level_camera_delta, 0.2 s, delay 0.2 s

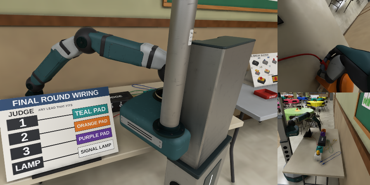R -506 552 781, 25 90 36, -86 38 -35, 1, tips 19 35 106, 19 57 107, 7 45 63. Base. Camera 583, 2 41 91, 100 -4 0

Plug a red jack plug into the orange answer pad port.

R498499504500500500499t501519490i503483488m500500500 B500500500
